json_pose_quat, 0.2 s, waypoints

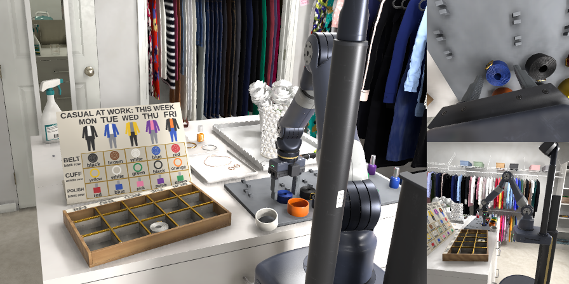R 474 -107 948, 0 0 -100, 10 -99 0, 71. Base. Camera -624 626 1592, 86 -37 -34, -39 -92 3
{"arm": {"position": [0.474, -0.107, 0.948], "rotation": [0.000, 0.999, 0.051, -0.002], "gripper": 0.071}, "base": [0.000, 0.000, 0.000]}

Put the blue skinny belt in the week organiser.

{}
